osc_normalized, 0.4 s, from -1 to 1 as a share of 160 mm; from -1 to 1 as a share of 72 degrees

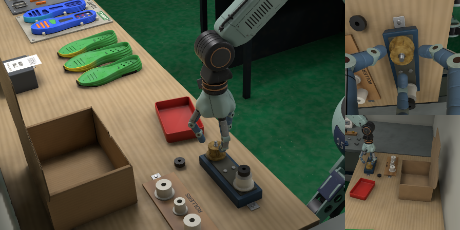R 460 -50 92, 0 0 -100, -80 60 0, 54, tips 0 -35 147, 30 17 147, -30 18 147. Camera 953 822 876, -33 -75 -57, -90 44 -7

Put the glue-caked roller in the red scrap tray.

[0.001, 0.001, -0.121, 0.000, 0.000, 0.000, 0.23, 0.000, 0.000, 0.000, 0.000, 0.000, 0.000, 0.000, 0.000, 0.000]
